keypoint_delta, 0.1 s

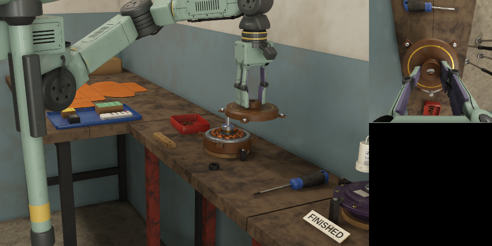R 176 301 1246, 1 100 0, -90 1 -43, 44. Base. Camera 1282, 0 28 96, 100 0 0

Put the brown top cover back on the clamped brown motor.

R479487545489500495506499503 B500500500
